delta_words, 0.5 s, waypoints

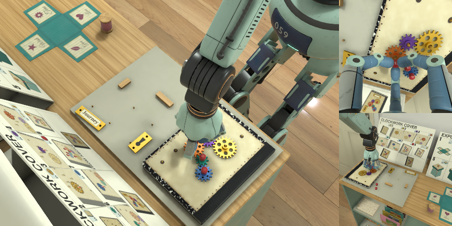R 83 862 441, -1 100 0, 64 0 -77, 9, tips 0 -12 131, 11 6 131, -11 6 132. Camera 1713, 3 86 51, 100 -3 0

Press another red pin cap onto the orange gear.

R down 11 away 1 close 9t500505496i491496494m508494494
